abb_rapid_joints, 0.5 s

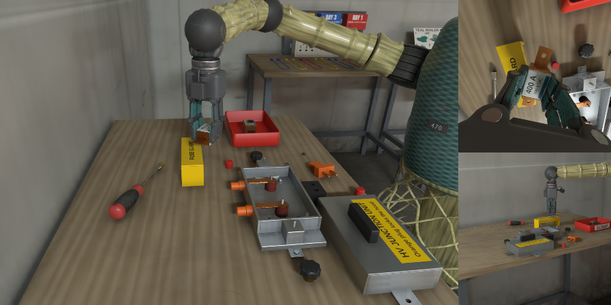R joints 111 35 73 86 -72 -87 4, 838 -165 103, 0 0 -100, -68 73 0, 35. Torso joints 494. Base. Camera 1116 522 409, -40 -80 -44, -90 44 2
MoveAbsJ [111.5,35.5,73.2,85.9,-72.4,-87.3,4.4], vmax, fine, tool0;
g_MoveTo 35.4;
Set_torso [493.8];
Set_base [0.0,0.0,0.0];

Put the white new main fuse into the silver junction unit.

MoveAbsJ [110.7,28.1,76.3,89.5,-71.7,-86.4,-0.6], vmax, fine, tool0;
g_MoveTo 23.5;
